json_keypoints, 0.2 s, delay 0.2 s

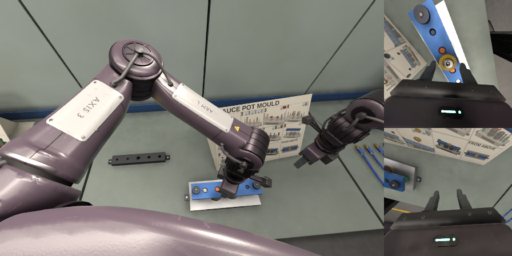R 452 -332 1033, 0 0 -100, 65 -76 -1, 44. L 319 -75 986, 0 0 -100, -97 24 0, 60. Base. Camera 128 12 1582, 57 13 -81, 21 -98 0
{"right": {"points": [452.2, -332.0, 1152.5, 431.1, -307.2, 1032.7, 472.4, -355.9, 1032.4]}, "left": {"points": [319.6, -74.6, 1106.1, 280.5, -65.4, 986.1, 358.0, -84.2, 986.0]}, "base": [0.0, 0.0, 0.000]}

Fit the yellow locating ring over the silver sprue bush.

{"right": {"points": [451.9, -331.1, 1152.9, 430.8, -306.4, 1033.0, 472.1, -355.1, 1032.8]}, "left": {"points": [311.6, -21.7, 1171.5, 272.5, -12.4, 1051.6, 350.0, -31.2, 1051.4]}}
